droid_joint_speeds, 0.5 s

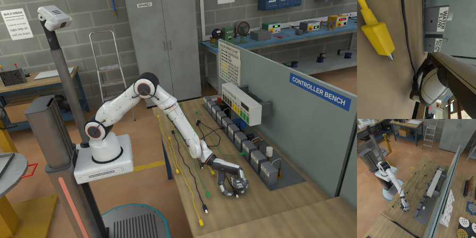R joints 21 48 107 53 -46 -71, 650 -373 6, -5 -78 -62, 100 -6 0, 11, tips 23 44 155, 25 90 157, 9 62 105, -14 57 93, -30 55 85. Torso joints 546. Base. Camera 278 -1170 912, 15 87 -47, 97 -22 -11

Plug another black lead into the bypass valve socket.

[0.00, 0.00, 0.00, 0.00, 0.00, 0.00, 1.00, 0.002, 0.015, -0.007, 0.004, -0.018, -0.007, 0.000, 0.000, -0.003, 0.000, 0.000, -0.002, 0.001, 0.002, -0.004, 0.000, 0.000, 0.000, 0.000]
